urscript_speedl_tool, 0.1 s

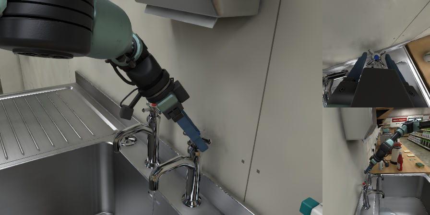R 91 326 574, 61 79 9, 14 0 -99, 56. Camera 1400, 1 41 91, 100 -3 0

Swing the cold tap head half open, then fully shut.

speedl(in_tool([0.001, -0.002, 0.019, 0.00, 0.00, 0.00]), a=5)
rq_move(76)
